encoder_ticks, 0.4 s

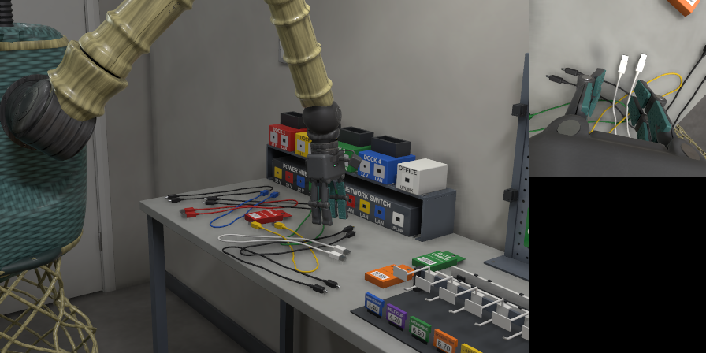R joints 144 19 -2 117 -46 -29 105, 649 -372 885, 3 -13 -99, -97 -24 1, 50. Torso joints 601. Base. Camera -367 -1544 1413, 56 79 -27, 82 -58 0
3681,2259,2029,3378,1522,1712,3239,50,601,0,0,2048

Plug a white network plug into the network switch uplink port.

3651,2262,2017,3368,1510,1738,3234,24,600,0,0,2048
